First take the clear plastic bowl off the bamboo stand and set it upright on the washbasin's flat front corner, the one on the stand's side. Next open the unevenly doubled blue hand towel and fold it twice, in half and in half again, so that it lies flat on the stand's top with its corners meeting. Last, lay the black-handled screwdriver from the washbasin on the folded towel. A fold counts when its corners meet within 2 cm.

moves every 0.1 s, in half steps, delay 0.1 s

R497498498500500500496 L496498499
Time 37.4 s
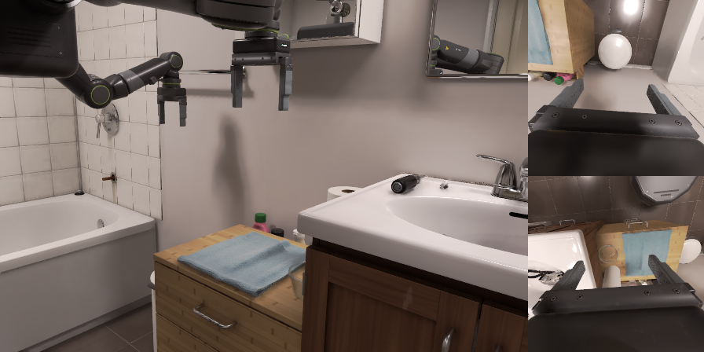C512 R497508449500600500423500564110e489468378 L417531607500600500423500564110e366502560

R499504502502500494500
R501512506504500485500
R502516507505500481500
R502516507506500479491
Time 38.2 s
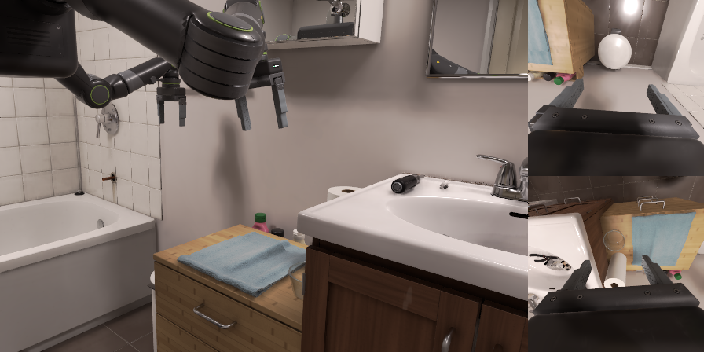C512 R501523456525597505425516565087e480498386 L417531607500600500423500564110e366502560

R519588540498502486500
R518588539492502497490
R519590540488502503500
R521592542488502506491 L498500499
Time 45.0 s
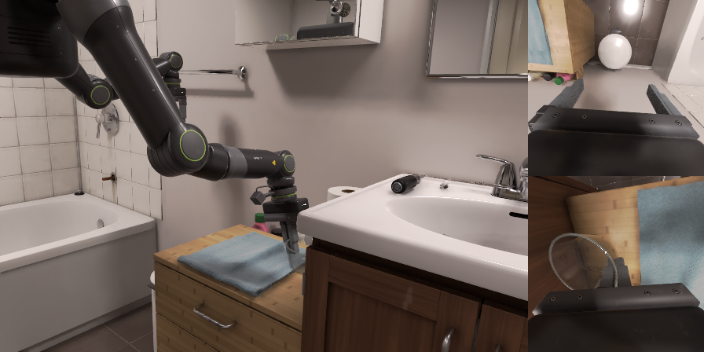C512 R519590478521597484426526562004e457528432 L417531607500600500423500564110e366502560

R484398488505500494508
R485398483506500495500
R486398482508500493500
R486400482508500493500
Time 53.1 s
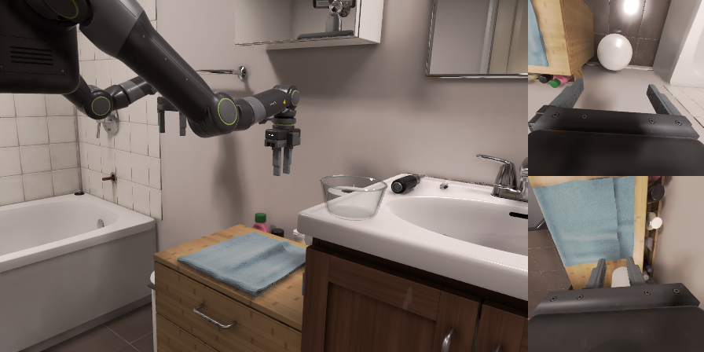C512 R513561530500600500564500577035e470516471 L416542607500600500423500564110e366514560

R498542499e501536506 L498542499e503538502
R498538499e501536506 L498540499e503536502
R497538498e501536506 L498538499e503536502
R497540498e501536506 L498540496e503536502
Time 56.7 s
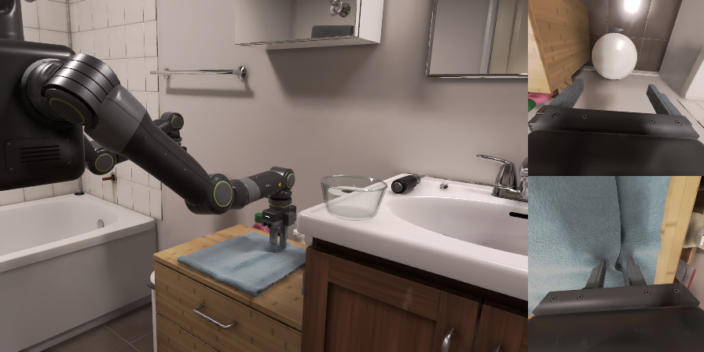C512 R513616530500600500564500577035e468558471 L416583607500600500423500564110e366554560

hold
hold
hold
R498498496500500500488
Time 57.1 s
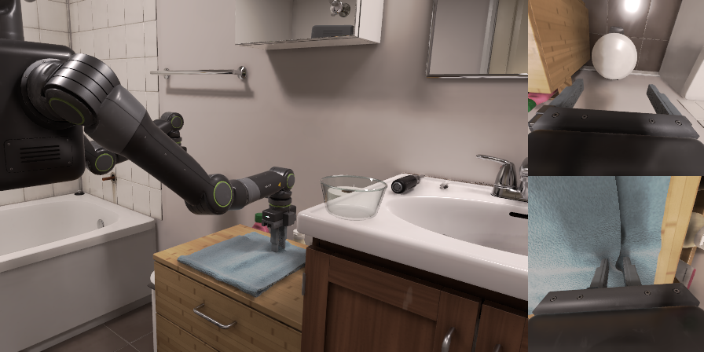C512 R513616530500600500564500577025e468558471 L416583607500600500423500564110e366554560

R495498494
R492498491
R490498490
R490498490500500500493
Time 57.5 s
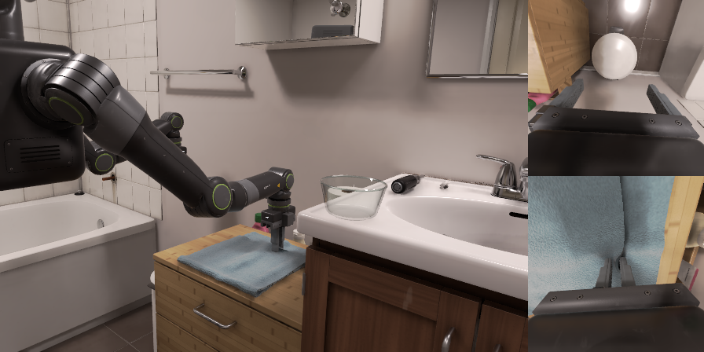C512 R512616528500600500564500577013e467560470 L416583607500600500423500564110e366554560

R493496492500500500493
R496494495
R500492497
R498490499
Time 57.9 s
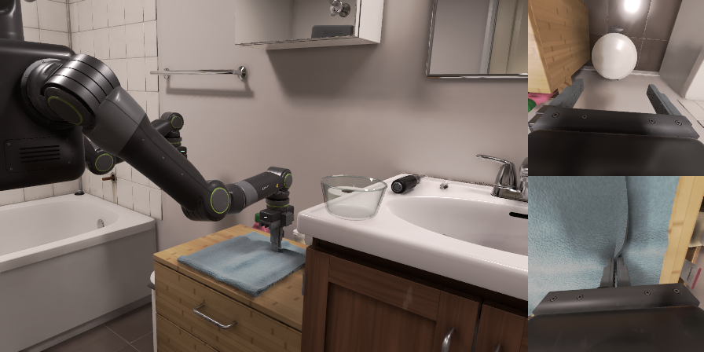C512 R511615527500600500564500577003e466561468 L416583607500600500423500564110e366554560

R498490499
R498490499
R502480501508500493500
R502468504515500487500
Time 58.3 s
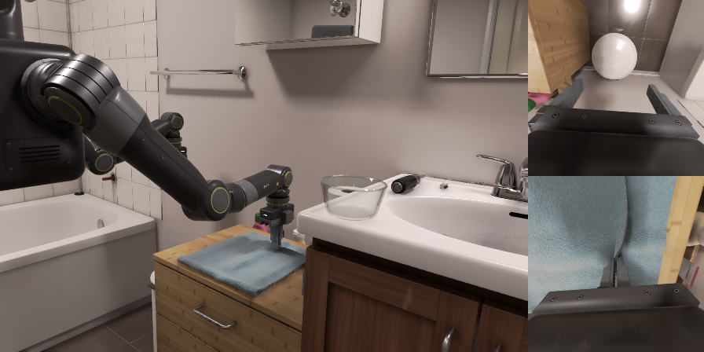C512 R511612528502600503564497577003e466562467 L416583607500600500423500564110e366554560

R502464501517500485500
R502466501515500487500
R502478501511500493500
hold
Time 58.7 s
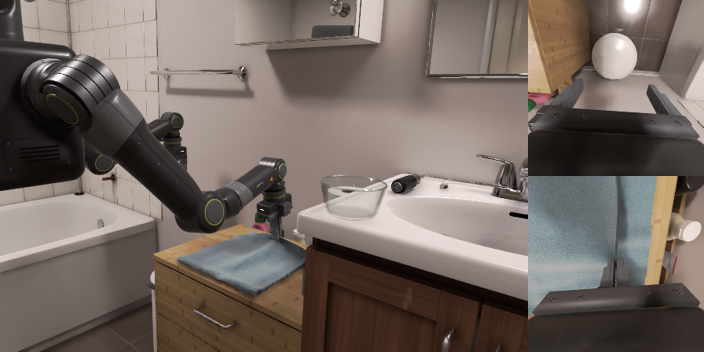C512 R512606528511599513563483576003e464567462 L416583607500600500423500564110e366554560

hold
R498498499
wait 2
R495496494510500490500
R491494488522500482500
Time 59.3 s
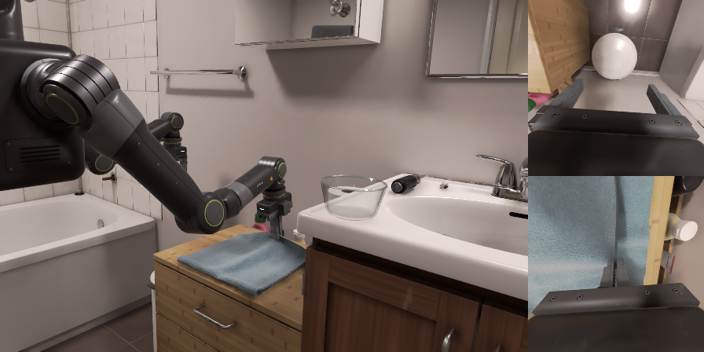C512 R512606529512598514563481576003e463568461 L416583607500600500423500564110e366554560

R487492485527500478500
R487490485527500478500
R483492479528500476500
R478492476528500476500
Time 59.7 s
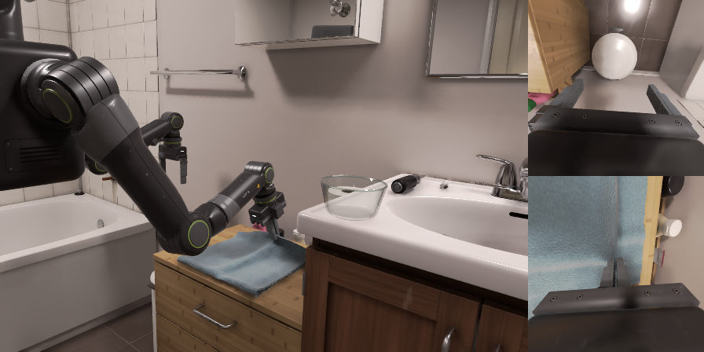C512 R509604525528590533558457569003e453579448 L416583607500600500423500564110e366554560

R473492469528500476500
R470492464527500478500
R461498452518500486500
R453504443508500493500
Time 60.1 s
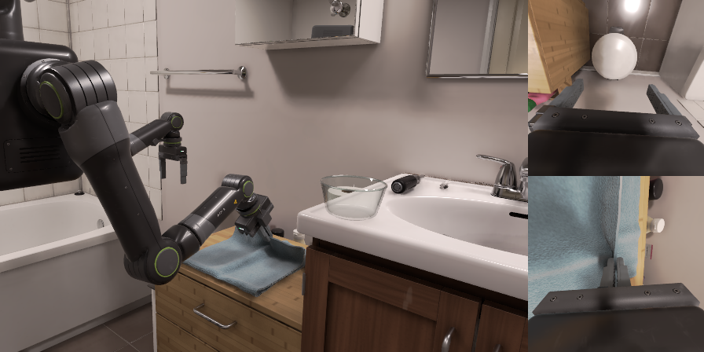C512 R503603518542576550549435558003e438586433 L416583607500600500423500564110e366554560

R444508431502500497500
R436510422
R433512417
R431514419
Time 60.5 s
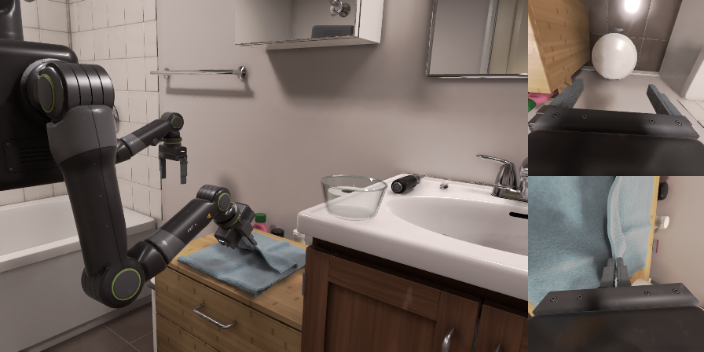C512 R490605502543574552547433557003e422589418 L416583607500600500423500564110e366554560

R431514419
R434512418
R434510418
R431508419
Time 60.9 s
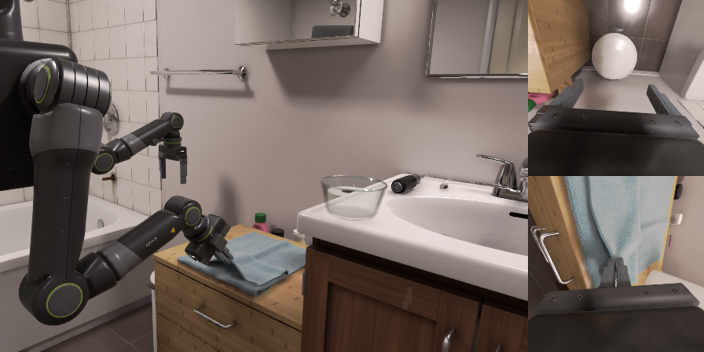C512 R476608485543574551547433557003e401586403 L416583607500600500423500564110e367554560

R431506419
R433504417
R433502417
R431500419499500502500
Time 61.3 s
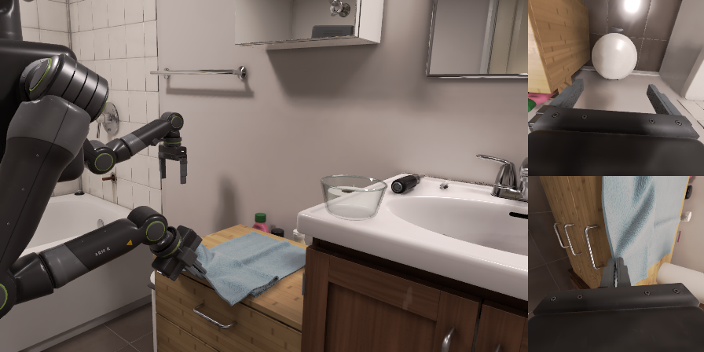C512 R461609467543574551547433557003e380574388 L416583607500600500423500564110e367554560

R433502420495500504500
R438504424492500507500
R451504442491500508500
R468504460492500507500
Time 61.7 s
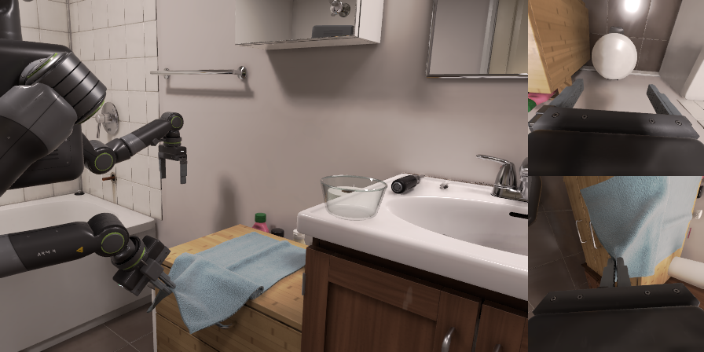C512 R446609450540578548550437560003e365559379 L416583607500600500423500564110e367554560

R483502479
hold
hold
hold
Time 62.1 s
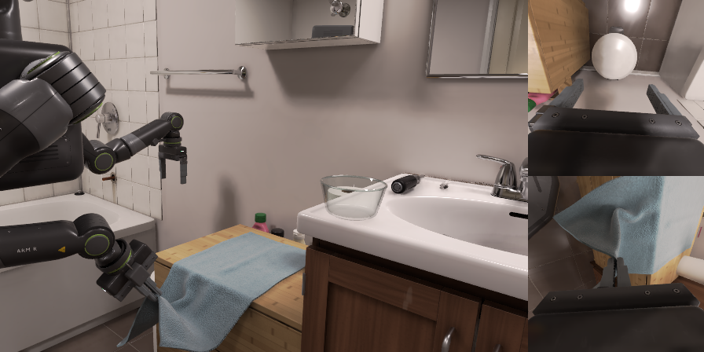C512 R443610446539580546551440561003e364556378 L416583607500600500423500564110e367554560

hold
hold
R501504498
hold
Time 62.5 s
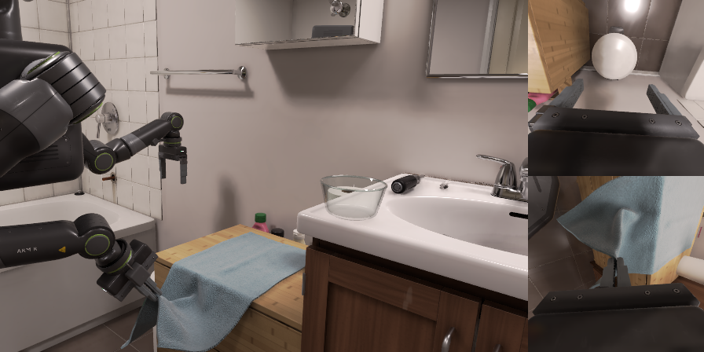C512 R444610446539580546551440561003e364557378 L416583607500600500423500564110e367554560

hold
hold
hold
hold
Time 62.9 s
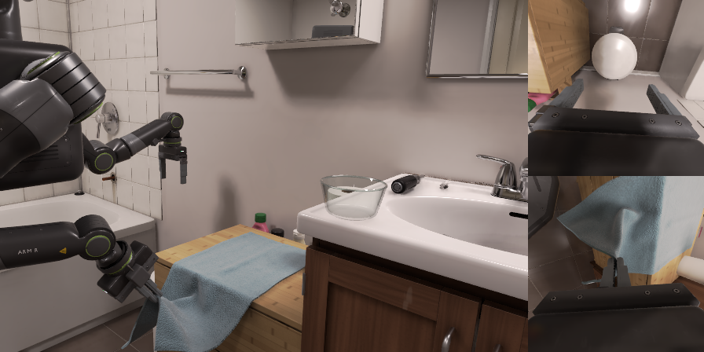C512 R444610446539580546551440561003e364557378 L416583607500600500423500564110e367554560

hold
hold
hold
hold
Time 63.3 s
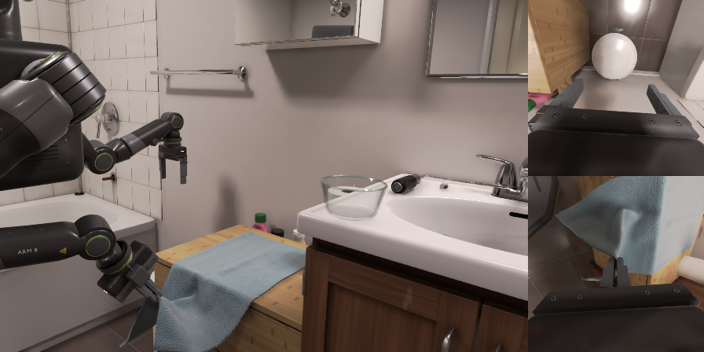C512 R444610446539580546551440561003e364557378 L416583607500600500423500564110e367554560

hold
hold
hold
hold
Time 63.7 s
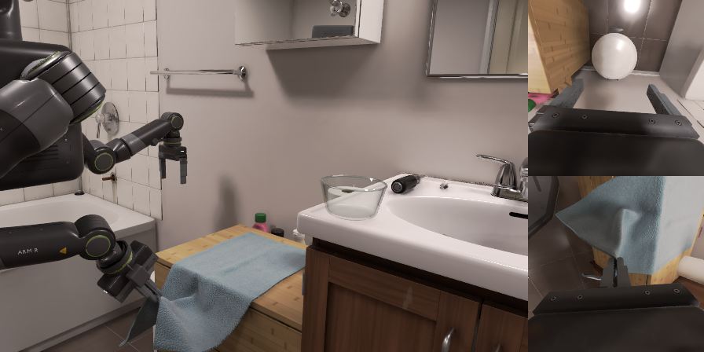C512 R444610446539580546551440561003e364557378 L416583607500600500423500564110e367554560

hold
hold
hold
hold
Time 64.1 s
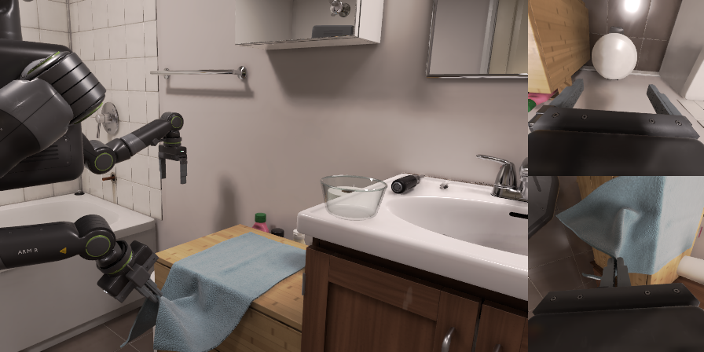C512 R444610446539580546551440561003e364557378 L416583607500600500423500564110e367554560

hold
hold
hold
hold
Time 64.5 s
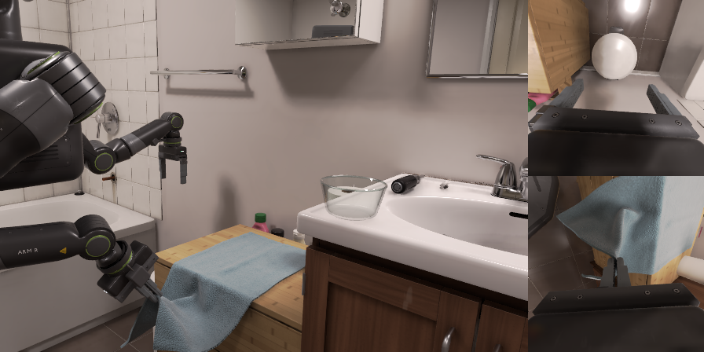C512 R444610446539580546551440561003e364557378 L416583607500600500423500564110e367554560

hold
R503496502510500487500
R507492508520498475500
R505490509523500470500
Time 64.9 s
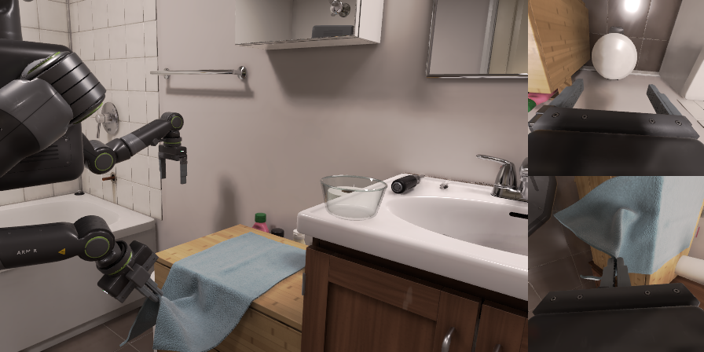C512 R444610447544575550547434558003e361554378 L416583607500600500423500564110e367554560

R507488508523500470500
R507490508521500473500
R506492505518500476500
R506490505515500481500
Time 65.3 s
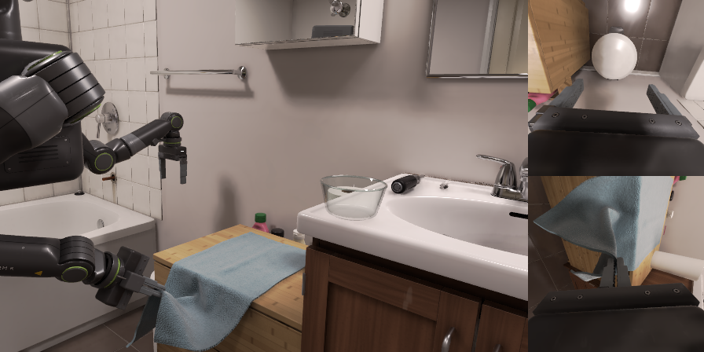C512 R446608449557555561531417546003e356551380 L416583607500600500423500564110e367554560

R512484514506500492500
R517476524499500502500
R522472527492502507500
R527470531491502508500
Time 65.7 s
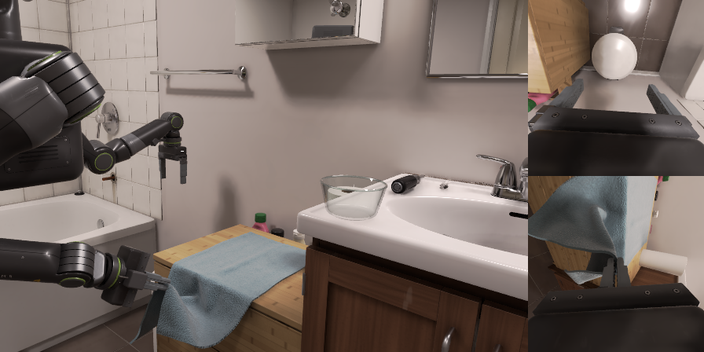C512 R449604453560551562528414544003e357554383 L416583607500600500423500564110e367554560

R537460544494502508500
R548454555
R555452563
R558454568502500501500
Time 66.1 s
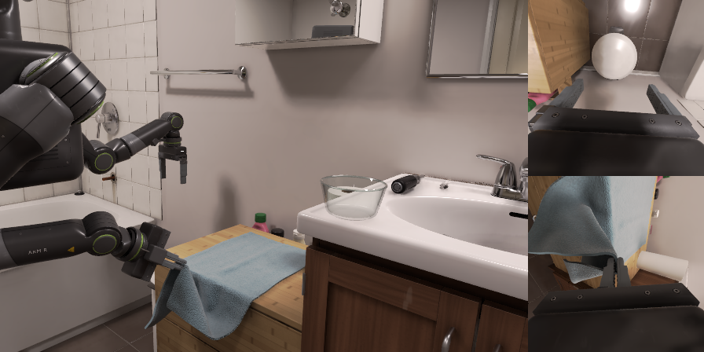C512 R458595464558556559532418547003e369568390 L416583607500600500423500564110e367554560

R560458572500500503500
R562468576498500506500
R565476579494500511500
R567482577489498514500
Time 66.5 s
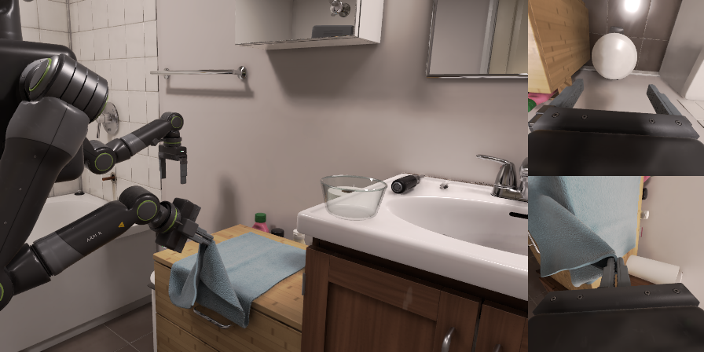C512 R472587480556559559535419547003e396585404 L416583607500600500423500564110e367554560

R567488577485498516500
R567494577481500518500
R564500578480502520500
R564508578480500520500
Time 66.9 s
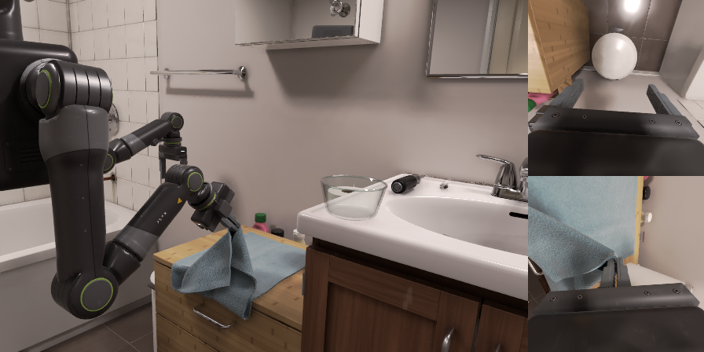C512 R487586497547572551545431557003e430588424 L417583607500600500423500564110e366554560

R564518575480500520500
R563526572480500520500
R559534571478500518500
R557542570477500520500
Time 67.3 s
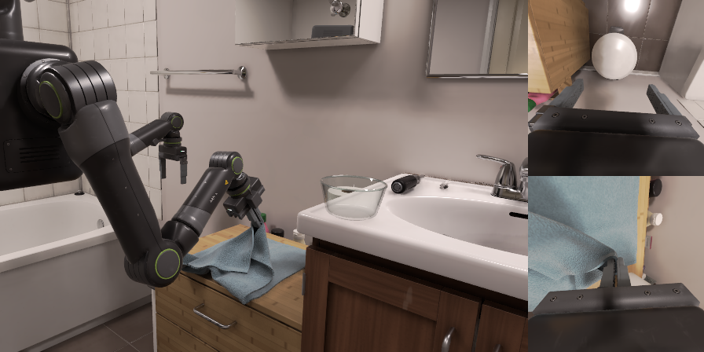C512 R502591514535586538554449566003e451581442 L416583607500600500423500564110e366554560

R554548567478500521500
R555550566481500518500
R554552567483500515500
R549550561489498511500
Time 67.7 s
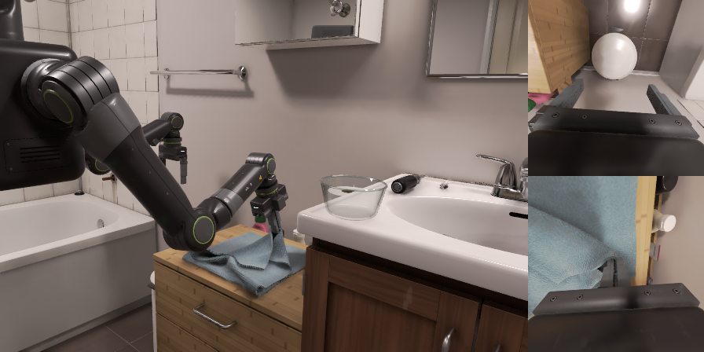C512 R515602529522595522561469573003e464568461 L417583607500600500423500564110e366554560

R539546548491498508500
R527540534492500507500
R514532521491500508500
R507528513489498511500
